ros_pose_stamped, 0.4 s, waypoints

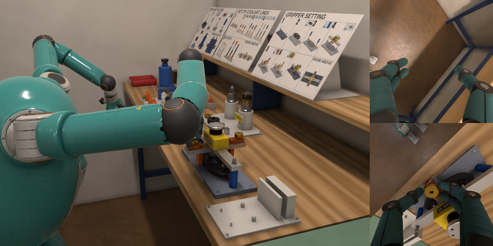R 473 -120 1020, 0 0 -100, 64 77 0, 30, tips 0 -24 146, 12 23 146, -12 23 146. L 325 533 856, 18 30 -94, 74 58 33, 94, tips 0 56 146, 12 -54 147, -12 -55 147. Base. Camera 178 -997 1417, 28 89 -35, 95 -30 -1
right_pose: {position: {x: 0.4729, y: -0.1200, z: 1.0198}, orientation: {x: 0.339, y: 0.941, z: -0.001, w: 0.003}}
right_gripper: {position: 0.0304}
right_thumb: {thumb_x: 0.0000, thumb_y: -0.0243, thumb_z: 0.1459}
right_index: {index_x: 0.0115, index_y: 0.0231, index_z: 0.1464}
right_middle: {middle_x: -0.0115, middle_y: 0.0232, middle_z: 0.1463}
left_pose: {position: {x: 0.3245, y: 0.5327, z: 0.8563}, orientation: {x: 0.421, y: 0.890, z: 0.176, w: 0.019}}
left_gripper: {position: 0.0937}
left_thumb: {thumb_x: 0.0000, thumb_y: 0.0563, thumb_z: 0.1456}
left_index: {index_x: 0.0115, index_y: -0.0544, index_z: 0.1467}
left_middle: {middle_x: -0.0115, middle_y: -0.0547, middle_z: 0.1466}
base: {forward: 0.0000, left: 0.0000, turn_left: 0.000}

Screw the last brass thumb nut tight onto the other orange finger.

right_pose: {position: {x: 0.4730, y: -0.1203, z: 1.0202}, orientation: {x: 0.356, y: 0.934, z: 0.000, w: 0.002}}
right_gripper: {position: 0.0204}
right_thumb: {thumb_x: 0.0000, thumb_y: -0.0203, thumb_z: 0.1452}
right_index: {index_x: 0.0115, index_y: 0.0177, index_z: 0.1464}
right_middle: {middle_x: -0.0115, middle_y: 0.0178, middle_z: 0.1463}
left_pose: {position: {x: 0.3244, y: 0.5326, z: 0.8560}, orientation: {x: 0.421, y: 0.890, z: 0.176, w: 0.019}}
left_gripper: {position: 0.0942}
left_thumb: {thumb_x: 0.0000, thumb_y: 0.0566, thumb_z: 0.1455}
left_index: {index_x: 0.0115, index_y: -0.0542, index_z: 0.1466}
left_middle: {middle_x: -0.0115, middle_y: -0.0554, middle_z: 0.1465}
base: {forward: 0.0002, left: 0.0000, turn_left: 0.000}
